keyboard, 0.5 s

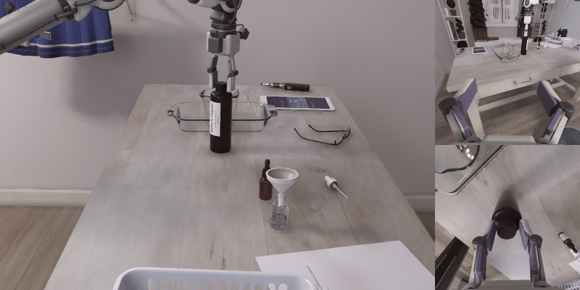R 17 385 1315, -1 100 -1, 84 1 -55, 41. L -591 364 1747, 92 7 -39, -39 2 -92, 96. Camera 1452, 0 39 92, 100 -1 0

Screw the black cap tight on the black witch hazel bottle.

R> x38
